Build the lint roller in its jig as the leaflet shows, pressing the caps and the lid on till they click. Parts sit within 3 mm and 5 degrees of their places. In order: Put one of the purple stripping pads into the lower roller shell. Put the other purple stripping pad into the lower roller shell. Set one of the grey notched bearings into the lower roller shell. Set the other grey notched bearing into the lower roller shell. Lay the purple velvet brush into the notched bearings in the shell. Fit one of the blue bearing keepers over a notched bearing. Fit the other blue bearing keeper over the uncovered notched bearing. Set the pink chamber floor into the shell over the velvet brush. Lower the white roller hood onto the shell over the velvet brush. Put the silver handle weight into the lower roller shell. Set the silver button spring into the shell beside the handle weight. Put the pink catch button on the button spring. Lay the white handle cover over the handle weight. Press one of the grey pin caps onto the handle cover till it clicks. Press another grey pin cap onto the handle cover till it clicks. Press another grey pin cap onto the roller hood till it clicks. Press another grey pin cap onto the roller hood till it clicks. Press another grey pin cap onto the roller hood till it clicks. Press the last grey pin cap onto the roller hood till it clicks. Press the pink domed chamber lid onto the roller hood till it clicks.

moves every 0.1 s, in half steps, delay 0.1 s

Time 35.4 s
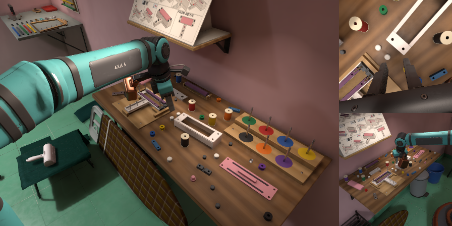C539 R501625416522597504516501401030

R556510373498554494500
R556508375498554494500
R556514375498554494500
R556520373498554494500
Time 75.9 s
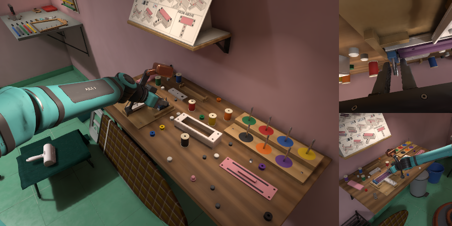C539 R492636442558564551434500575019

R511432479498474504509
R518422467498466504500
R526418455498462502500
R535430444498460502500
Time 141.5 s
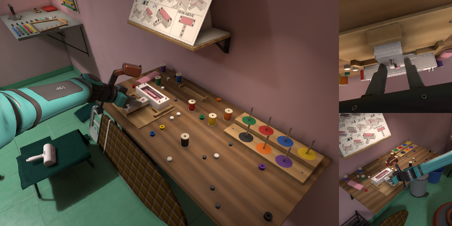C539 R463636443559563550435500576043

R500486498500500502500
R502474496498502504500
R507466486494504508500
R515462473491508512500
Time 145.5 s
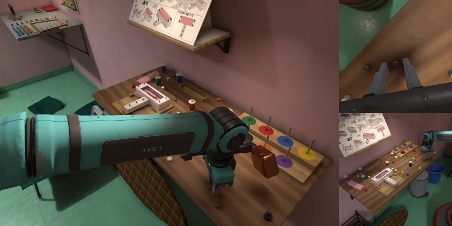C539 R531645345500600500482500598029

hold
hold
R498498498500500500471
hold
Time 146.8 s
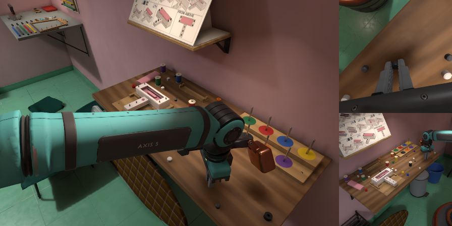C539 R528641349500600500482500598012

R413452604
R406464612
R404478613
R402488615
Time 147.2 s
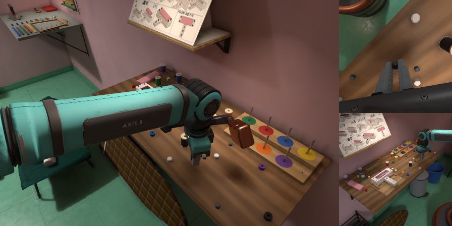C539 R516634363500600499482501598012

R402496617
R400496617
R400494617
R400490615
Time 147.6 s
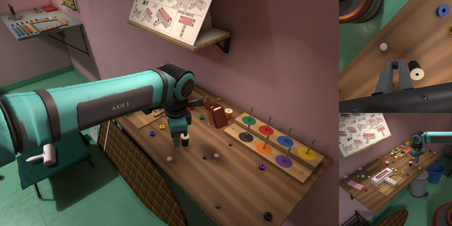C539 R502633381500600499482501598012

R402488615
R402486615
R402486617
R402488617
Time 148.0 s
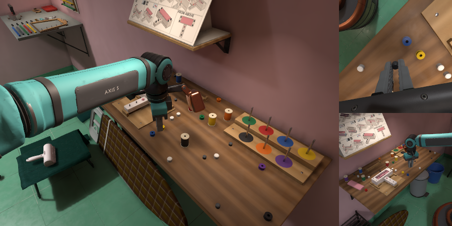C539 R487631398500600500482500598012

R402490617
R402492617500500500500
R402494617
R404498613
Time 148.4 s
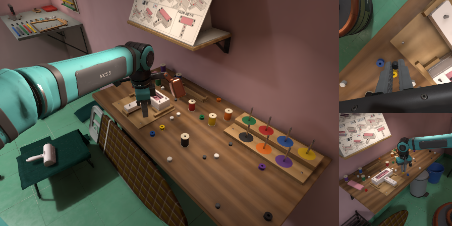C539 R473630416500600500482501598012

R413504604
R428510587
R447516563
R466516538
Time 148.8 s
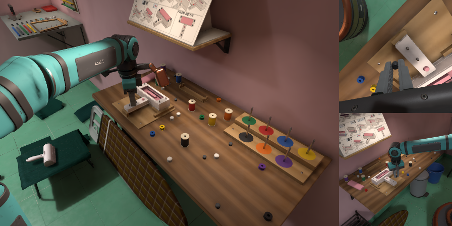C539 R459630432501600499482501598012

hold
R492504506
R498500500
hold
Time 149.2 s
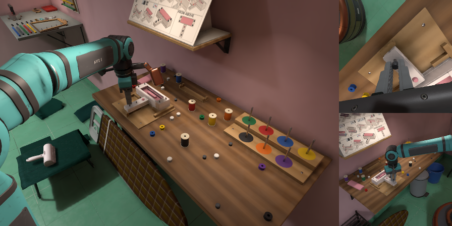C539 R455632437500600499482501598012

hold
hold
R500502496
R500504496
R500508496
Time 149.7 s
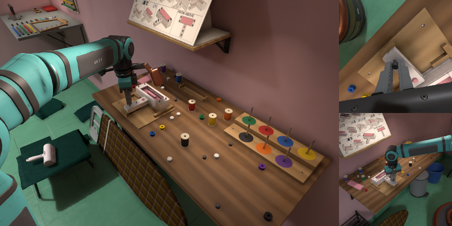C539 R455633437500600499482501598012

R500510496
R500510498
R500510498
R500508498
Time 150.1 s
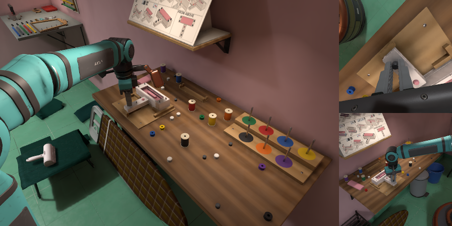C539 R455634437500600499482501598012

R500506498
hold
hold
hold
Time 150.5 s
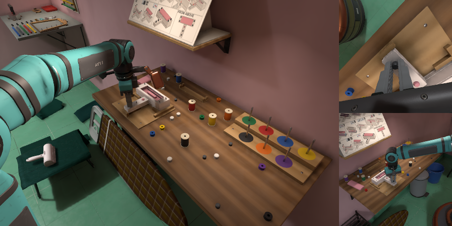C539 R455636437500600499482501598012

hold
R500504496
R500512496
R500516496
R500520498
R500520498
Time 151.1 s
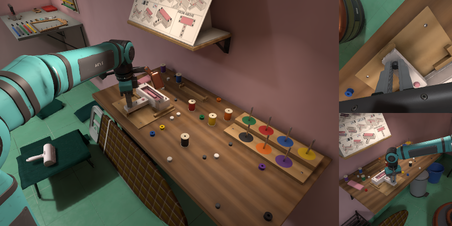C539 R455636437500600500482500598012

R500520498
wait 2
R500508498
R500500498500500500500
R500498498
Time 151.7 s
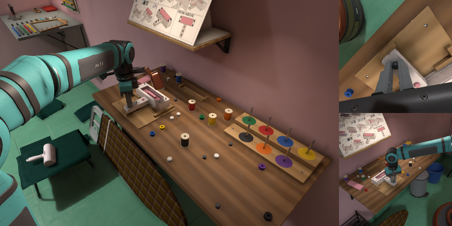C539 R455636437500600500482500598012

R500498498502500500510
R500498498502500500506
hold
hold
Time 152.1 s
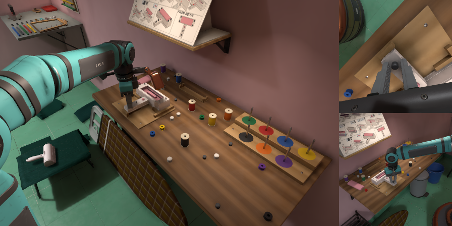C539 R455637437500600500482500598018

R500494496
R500484496
R502472494
R509464486500502500500
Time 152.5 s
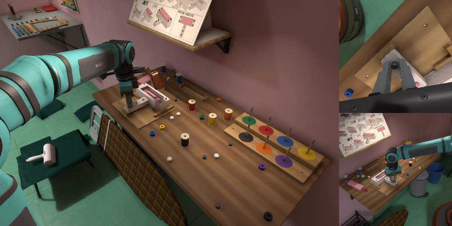C539 R455636437500600500482500598018

R519462473
R538460452500504500500
R556460429500504500511
R573462405500504500500
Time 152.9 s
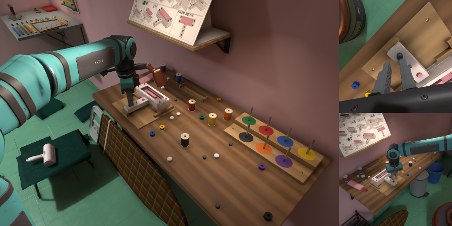C539 R459630433500600500483500599018

R582470390500504500500
R588484382500504500500
R588494378500506500500
R588506374
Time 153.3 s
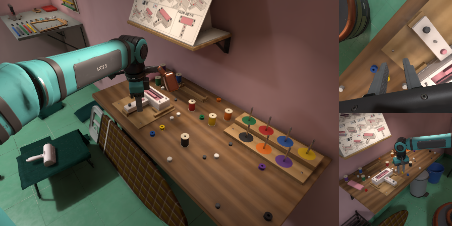C539 R471626418499600501485499599029

R586514374498506500500
R586518372
R586520374498506498500
R586516372
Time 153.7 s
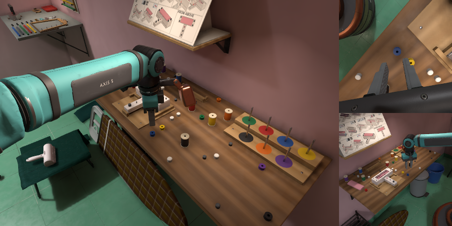C539 R484629399499600500488499599029

R586514372500506498500
R588510372
R588510374500506498500
R588510374
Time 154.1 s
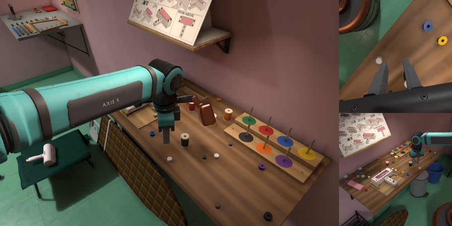C539 R497631380499600501491499600029

R588510374498506498500
R588512374
R588514374498506498500
R588514374
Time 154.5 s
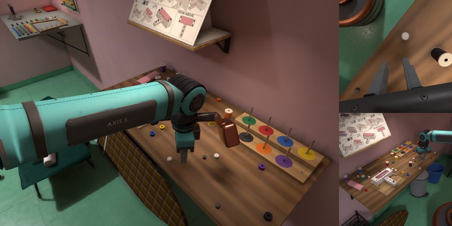C539 R510633362499600501494499600029

R586512374498506498500
R586512374
R582512380498506500500
R571518399
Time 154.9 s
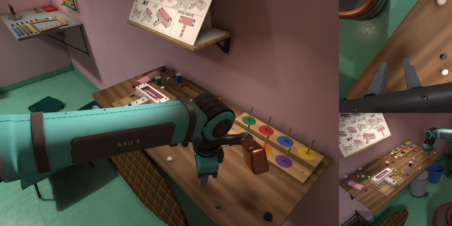C539 R523635344499600501496499600029

R554522423498504500500
R534518452
R517512473498502498500
hold
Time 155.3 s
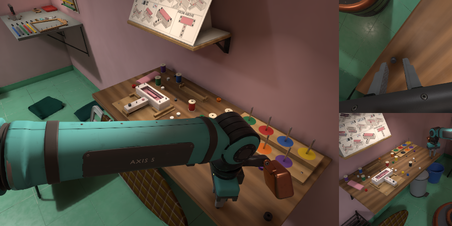C539 R531638332499600501498499600029

hold
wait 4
R498498502
R496498502
hold
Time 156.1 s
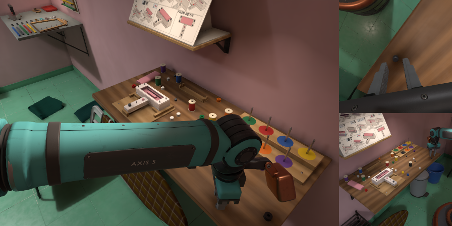C539 R532638331500600500499500600029

hold
hold
hold
R500516500
R500532498
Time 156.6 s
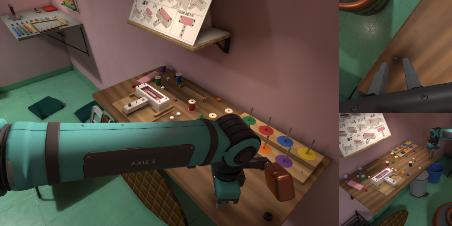C539 R532638332500600500499500600029

R500542498
R500540498
R498528498
R498516500
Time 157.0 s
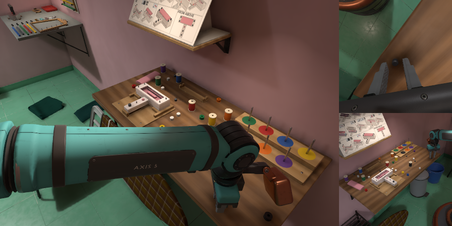C539 R532644331500600500499500600029

R498506500
hold
hold
R498498500500500500471
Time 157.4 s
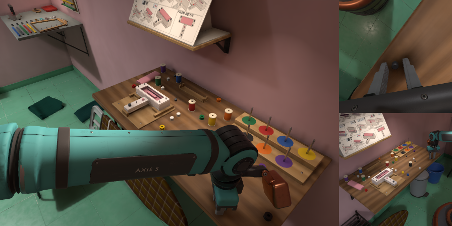C539 R532646331500600500499500600029

hold
hold
hold
R498494500
R496484504
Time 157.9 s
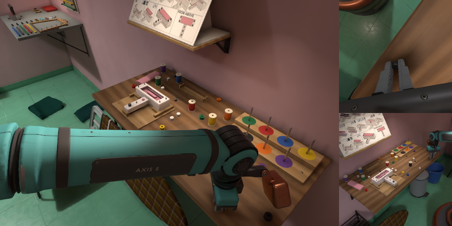C539 R532646331500600500499500600012

R487470515
R476456533
R461448558
R446442583
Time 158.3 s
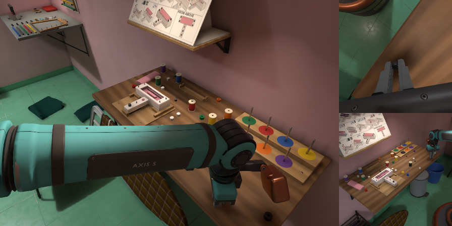C539 R530642334500600500499500600012

R433442603
R424448614
R420460620
R418474626
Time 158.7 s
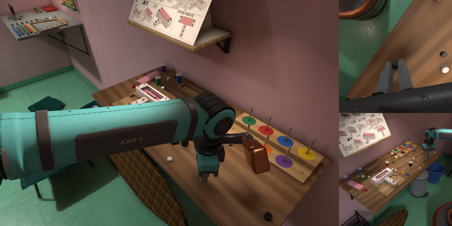C539 R521634349500600499499501600012

R416486628
R415496630
R414500628
R415500630
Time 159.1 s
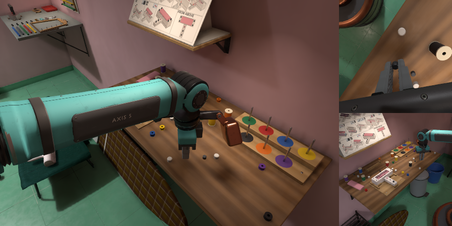C539 R509632368500600499499501600012

R416498628
R415494630
R415490630
R415488630
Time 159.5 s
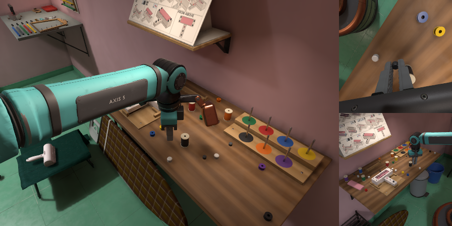C539 R497632387500600499499501600012

R415488630
R415488630
R416490628
R416492628
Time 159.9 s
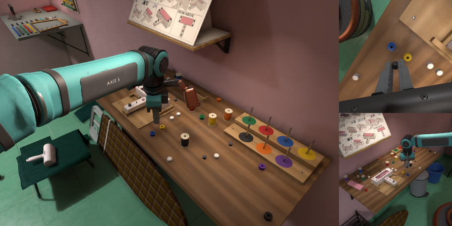C539 R485630407500600499499501600012

R415494630
R415498630
R418500626
R424504616
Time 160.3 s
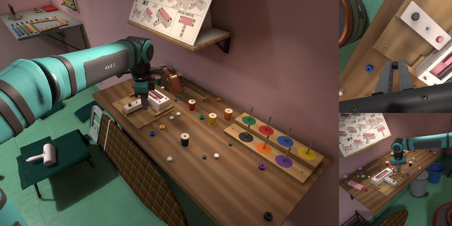C539 R472629426500600500499500600012

R437510597
R454516570
R472516543
R485512521
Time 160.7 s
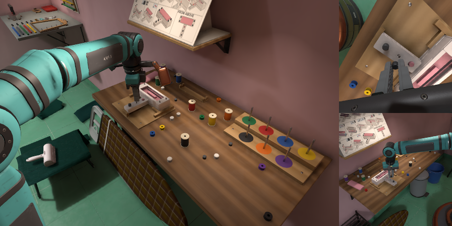C539 R463631441500600500499500600012

hold
hold
hold
hold
hold
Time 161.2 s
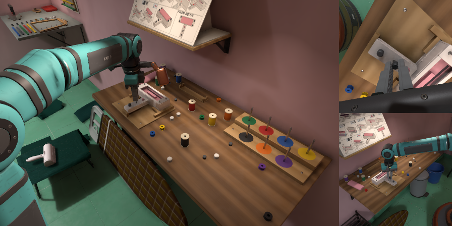C539 R462632443500600500499500600012

hold
R500496494
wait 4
R500500498
R502504496
R502508496
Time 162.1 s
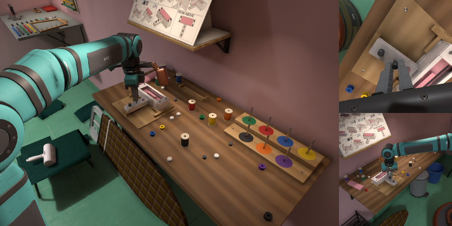C539 R462632442500600500499500600012

R502510496
R500510496
R500510496
R500508498
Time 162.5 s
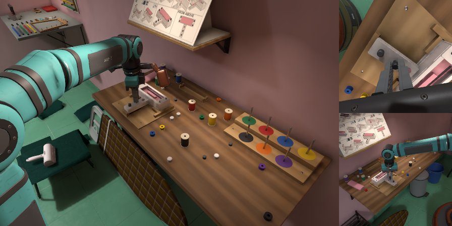C539 R462634442500600500499500600012

R500508498
hold
hold
hold
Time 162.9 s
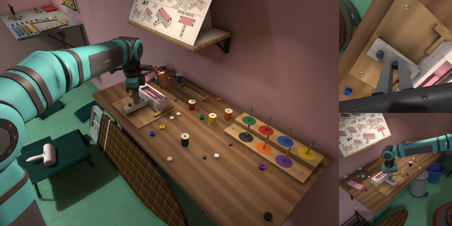C539 R462636442500600500499500600012

hold
R500504498
R500512498
R500518498
R500522498
R500524498
hold
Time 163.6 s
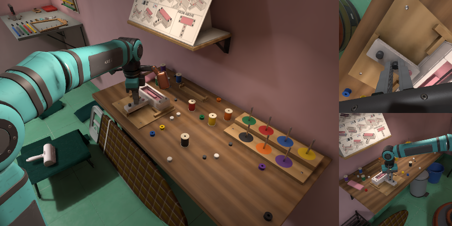C539 R462636442500600501499499600012

R500522498
hold
hold
hold
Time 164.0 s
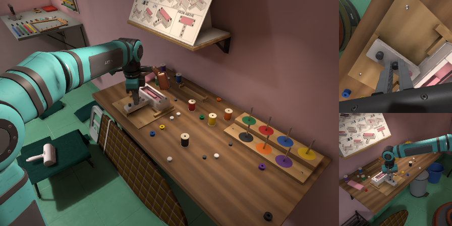C539 R462637442500600500499500600012

R500508498
R500500498
R500498498
R500498498500500500510
R500498496500500500506
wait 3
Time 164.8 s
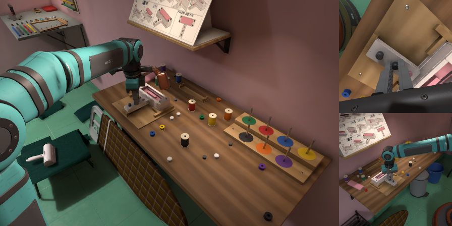C539 R462637442499600500499500600012

hold
R500498498
hold
R500494498
R500482498500500498500
R504466496500500496500
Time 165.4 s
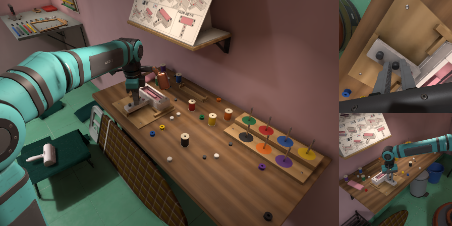C539 R462637442499600500499500600018

R516454493500500492500
R533448486500500490511
R563452475501500484500
R594460465501500480500
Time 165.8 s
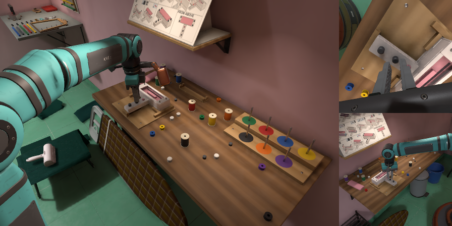C539 R464631442502600500499500600021

R618470456501500474500
R631482450501500472500
R631498452499500470500
R624512460499502470500
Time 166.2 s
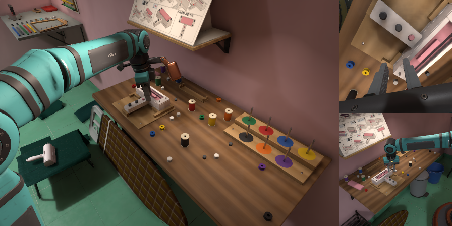C539 R479627436513599500499500600029

R613526478499500472500
R600534499499500474500
R583532524501500476500
R564526551501500476500
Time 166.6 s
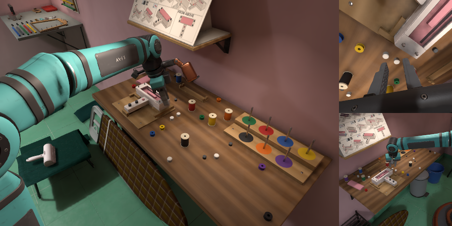C539 R497629432527596500499500600029

R540516580501498476500
R517508603501498474500
R490508612499498476500
R475510609501500478500
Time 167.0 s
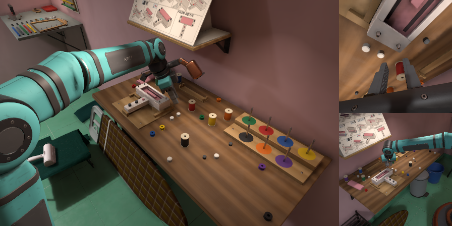C539 R505633442539592500499500600029

R472516585501500482500
R481522559501502486500
R492518532
hold
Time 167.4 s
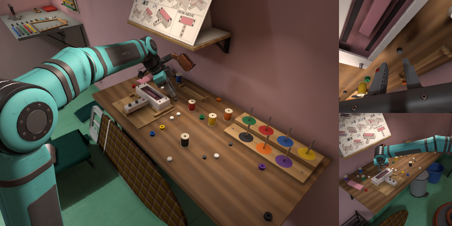C539 R501635456548588500499500600029

R500502504502500498500
hold
hold
hold
